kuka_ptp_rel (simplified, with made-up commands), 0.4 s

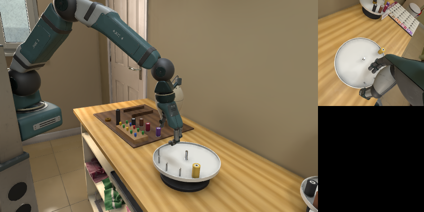R joints 75 34 93 44 45, 236 -520 969, 33 41 -85, -37 -77 -52, 59, tips 15 10 124, 24 84 125, 6 84 125. Torso joints 647. Camera -417 -800 1308, 85 42 -32, 45 -89 3

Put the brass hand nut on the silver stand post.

PTP_REL {A1 -7.61, A2 -9.48, A3 16.15, A4 -11.24, A5 -6.88}
GRIP(59.1)
